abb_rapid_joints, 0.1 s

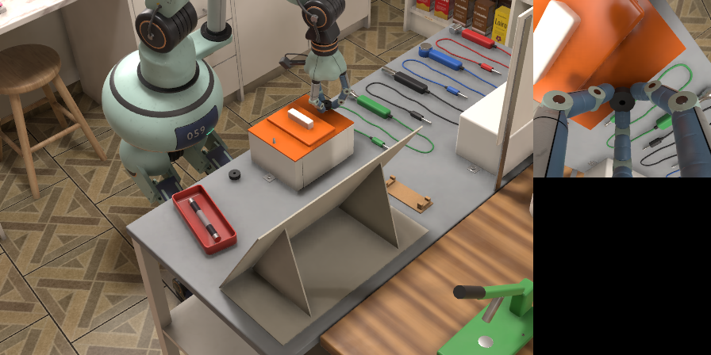R joints -16 8 109 -4 51 -84, 403 117 114, 1 0 -100, -21 98 0, 21, tips 0 -18 146, 16 9 146, -16 10 146. Torso joints 144. Base. Camera 1427 -918 1218, -57 47 -67, 68 73 -7
MoveAbsJ [-16.3,8.3,109.0,-4.2,51.4,-83.6], vmax, fine, tool0;
g_MoveTo 20.6;
Set_thumb [0.0,-18.0,145.6];
Set_index [16.2,9.1,146.1];
Set_middle [-15.7,9.7,145.9];
Set_torso [143.9];
Set_base [0.0,0.0,0.0];

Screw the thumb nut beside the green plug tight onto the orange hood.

MoveAbsJ [-16.6,8.6,108.9,-4.5,51.3,-54.7], vmax, fine, tool0;
g_MoveTo 5.7;
Set_thumb [0.0,-4.6,139.1];
Set_index [-3.6,1.7,136.2];
Set_middle [2.6,-2.0,135.2];
Set_base [-0.1,-0.2,0.0];
